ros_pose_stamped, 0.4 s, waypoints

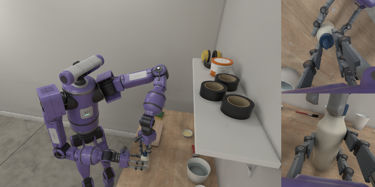R 426 238 68, 56 82 -14, 83 -56 0, 53. L 425 254 154, 0 0 -100, -98 -20 0, 29. Camera 1105 -213 1064, -74 45 -50, 52 85 0
right_pose: {position: {x: 0.4259, y: 0.2375, z: 0.0677}, orientation: {x: -0.666, y: -0.353, z: -0.580, w: 0.308}}
right_gripper: {position: 0.0533}
left_pose: {position: {x: 0.4251, y: 0.2537, z: 0.1537}, orientation: {x: -0.775, y: 0.632, z: 0.001, w: 0.000}}
left_gripper: {position: 0.0294}

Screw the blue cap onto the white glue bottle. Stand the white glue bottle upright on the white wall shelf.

right_pose: {position: {x: 0.4260, y: 0.2378, z: 0.0676}, orientation: {x: -0.666, y: -0.353, z: -0.580, w: 0.309}}
right_gripper: {position: 0.0448}
left_pose: {position: {x: 0.4324, y: 0.2529, z: 0.1525}, orientation: {x: -0.574, y: 0.819, z: 0.000, w: 0.000}}
left_gripper: {position: 0.0204}
